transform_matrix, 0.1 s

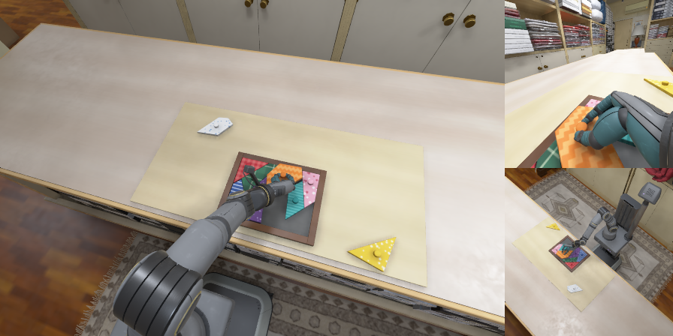R 554 -152 957, 75 13 -65, 16 -99 0, 7, tips 13 23 105, 14 48 106, 6 37 54. Base. Camera 214 -198 1642, 44 20 -88, 29 -96 -7
matrix: 0.641 0.161 0.750 0.554 0.101 -0.987 0.126 -0.152 0.761 -0.005 -0.649 0.957; gripper: 0.007; thumb: 0.013 0.023 0.105; index: 0.014 0.048 0.106; middle: 0.006 0.037 0.054
base: 0.000 0.000 0.000

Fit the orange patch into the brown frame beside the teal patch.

matrix: 0.641 0.162 0.750 0.553 0.101 -0.987 0.127 -0.152 0.761 -0.006 -0.649 0.953; gripper: 0.000; thumb: 0.014 0.034 0.102; index: 0.015 0.035 0.101; middle: 0.005 0.037 0.053
